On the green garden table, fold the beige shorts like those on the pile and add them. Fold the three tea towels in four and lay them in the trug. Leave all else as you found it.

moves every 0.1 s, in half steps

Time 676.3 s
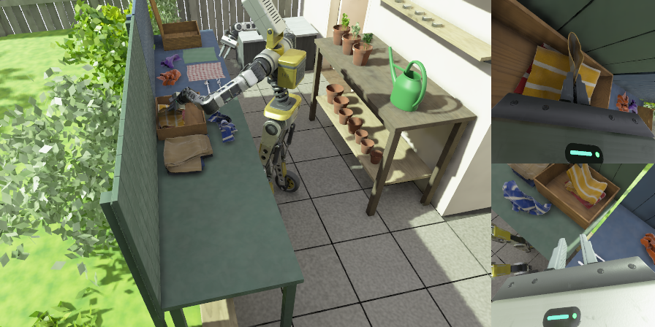C541 R456753801451570448415476547026e552721849 L372799717430566527480445581003e446745642

L505534479504500500500
L503534480504500503500
L503534480504500503500
L503528485
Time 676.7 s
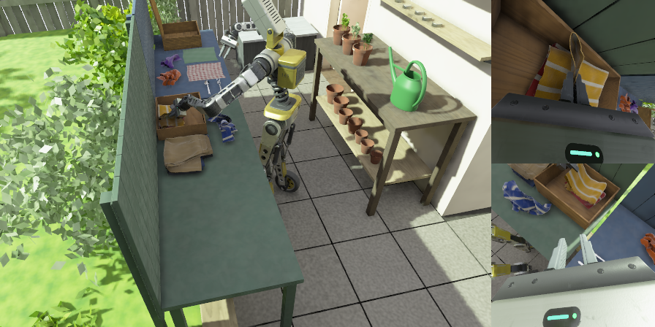C541 R456753801451570448415476547026e552721849 L373807713429564529480442579003e449748640

L503520489502500499500
L502510495
hold
L500500500
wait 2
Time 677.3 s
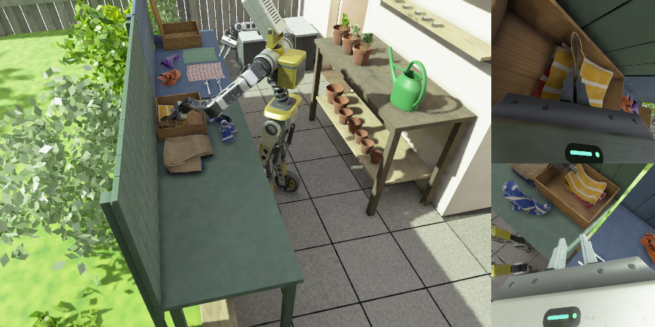C541 R456753801451570448415476547026e552721849 L373809711429564529480442579003e450749639

L500502500503500501500
L502504499
L503508496503500501500
L501510497503500501500
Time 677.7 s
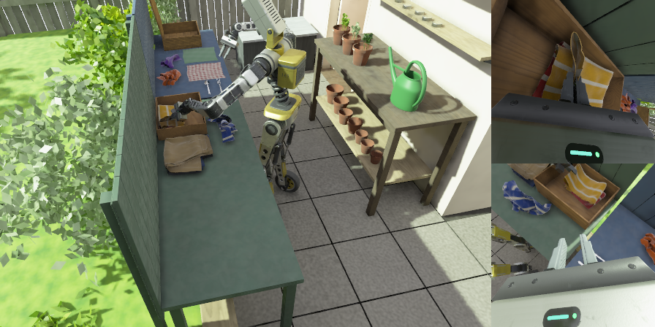C541 R456753801451570448415476547026e552721849 L373811711429563531481440578003e450749639

L500512496503500501500
L503512496504500500500
L504508498
L502506499503500501512
